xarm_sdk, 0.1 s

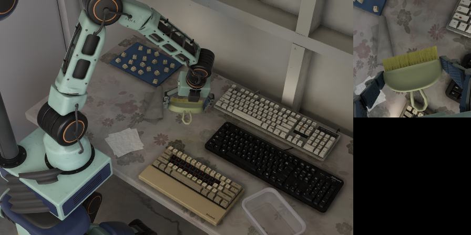R 438 -134 106, 18 32 -93, 64 -75 -14, 120. Base. Camera -599 -873 1332, 56 42 -71, 60 -80 0
arm.set_servo_cartesian([437.5, -134.4, 105.9, -171.7, -19.9, 37.6])
arm.set_gripper_position(740)
base.move(0.0, 0.0, 0.0)

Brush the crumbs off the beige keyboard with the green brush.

arm.set_servo_cartesian([487.0, -109.8, 101.1, -175.0, -25.7, 43.4])
arm.set_gripper_position(663)
base.move(-0.2, -0.2, 0.0)
